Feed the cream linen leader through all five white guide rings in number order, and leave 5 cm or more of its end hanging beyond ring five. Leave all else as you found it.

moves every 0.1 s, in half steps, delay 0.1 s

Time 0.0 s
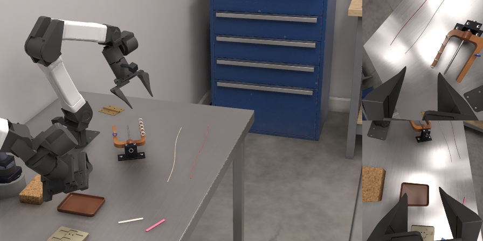C526 R425701591530577557595475484075 L460702697539590481412531464075

hold
L504500500504512498500
L512500501510532493500
L518502500517554490500
L524504500522568485500
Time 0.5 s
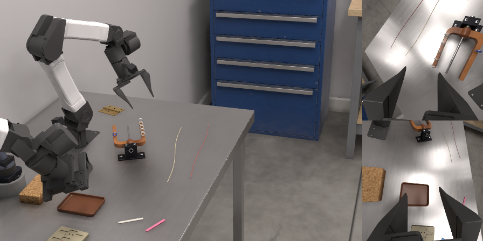C526 R425701591530577557595475484075 L462702697538590479407536488075

L527506500523578483500
L529506501526586481500
L530508499527590478500
L530508497526590476485
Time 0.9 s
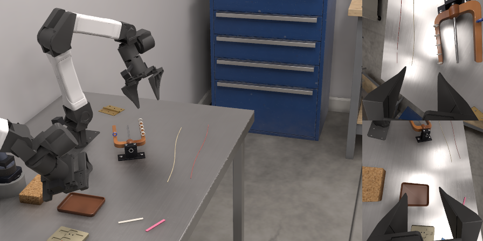C526 R425701591530577557595475484075 L467703697536590474418543537075

L529510495526590476500
L530510497527592474463
L529510495528592471500
L529512495528590467474
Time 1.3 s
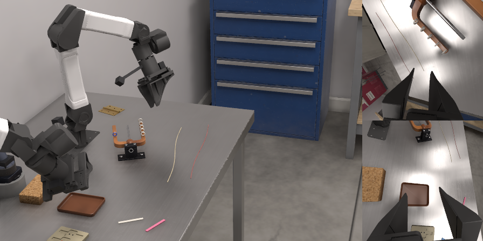C526 R425701591530577557595475484075 L472706697533589469469541586025

L528516493527590465500
L528518493525590464500
L525522492523592469500
L525522492520592473500
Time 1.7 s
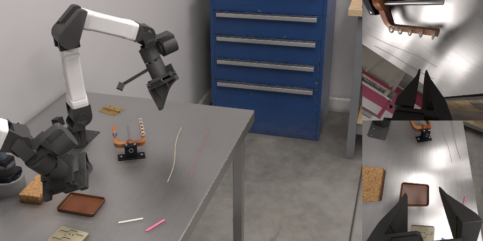C526 R425701591530577557595475484075 L476709696532588464531526591012

L526522494519592480500
L527520496520592486500
L523524498521592492500
L521528497522594494500
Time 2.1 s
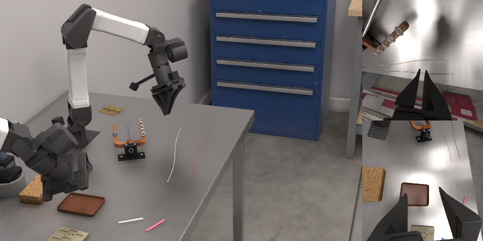C526 R425701591530577557595475484075 L481714695517590460579512560012

L522530496521596492500
L523530498521596492500
L524530500518592491500
L522526500516584492500
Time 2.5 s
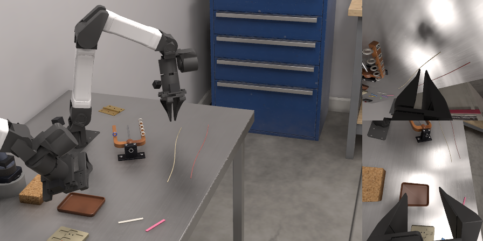C526 R425701591530577557595475484075 L485718694500594466599504511012

L518522500514564493500
L513516500511542495500
L509510500505522497500
hold
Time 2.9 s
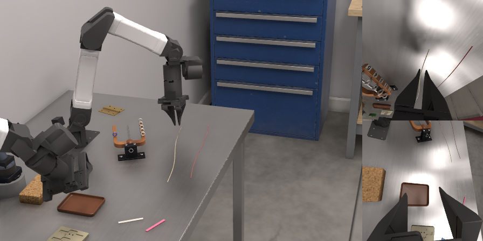C526 R425701591530577557595475484075 L487721694494596473598501480012

hold
hold
L500508491502502499500
L499516479504504498500
L496520473
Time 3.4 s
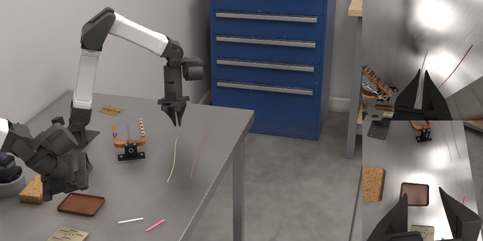C526 R425701591530577557595475484075 L487723692494596474597500478012

L496518478503502501500
L496516487
L497516495503500501500
L499518498
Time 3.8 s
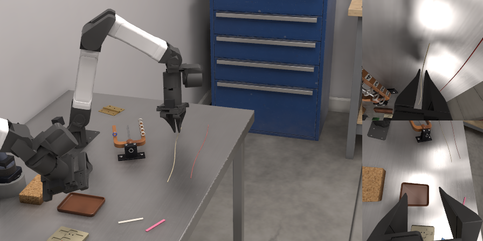C526 R425701591530577557595475484075 L486726689493596475597501477012

L498516501
L498512501
hold
hold
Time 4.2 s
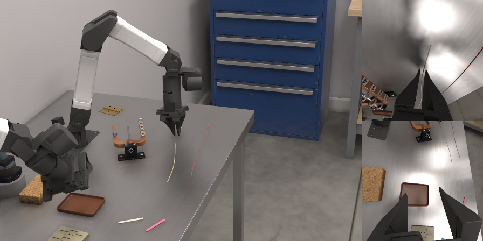C526 R425701591530577557595475484075 L486728689493597475597501477012

L501504502
L501506502
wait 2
L501502502502500499494
L500500500
L504498500
hold
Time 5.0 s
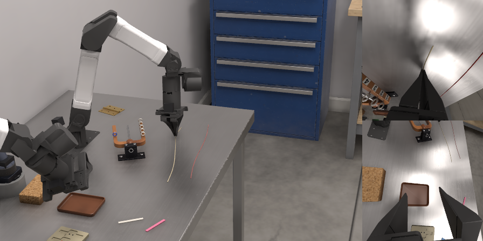C526 R425701591530577557595475484075 L485728689492597476597502477002

hold
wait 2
L506500499499500498506
hold
hold
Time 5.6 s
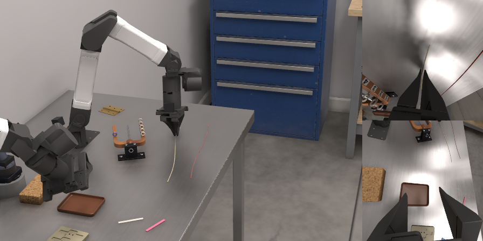C526 R425701591530577557595475484075 L486728689493597475597502477007

L502500499
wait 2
L502500499499500498503
L502500499499500498503
hold
L501500497500500500497
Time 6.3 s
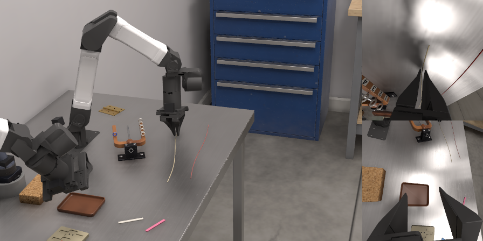C526 R425701591530577557595475484075 L486728689493597475597501477003

hold
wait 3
L502500499499500498506
hold
L500500500500500500500
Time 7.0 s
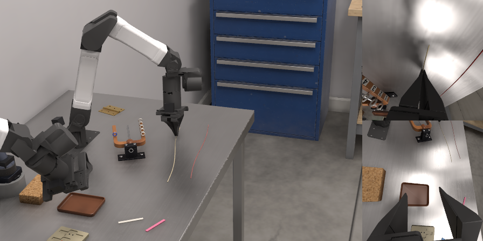C526 R425701591530577557595475484075 L486728689493597475597501477007

hold
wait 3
L499500498500500500503
L499500498500500500503
L497500499500500500496
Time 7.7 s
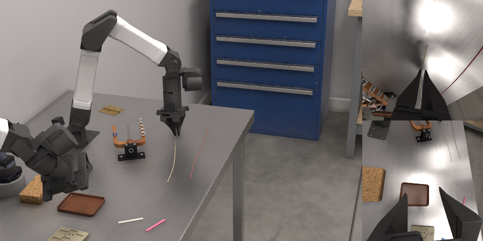C526 R425701591530577557595475484075 L486728689493597475597501477002

hold
hold
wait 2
L499486498
L498472492502500499500
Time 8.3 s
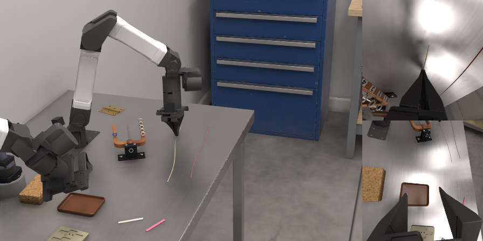C526 R425701591530577557595475484075 L486727689494597475597501476002

L496458469505496497500
L489452443511490499500
L477450415513486500500
L469456397516482501500
